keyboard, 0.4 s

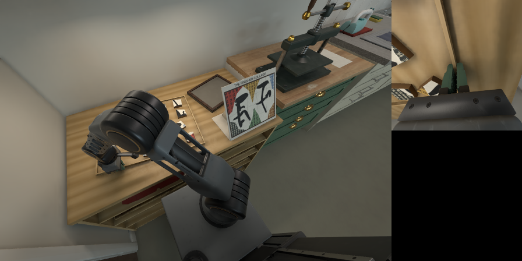R -346 648 265, 0 100 0, 32 0 -95, 6. Base. Head -27 54. Camera 666, 0 81 59, 100 0 0

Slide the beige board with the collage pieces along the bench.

> d25 s17 q2 x5
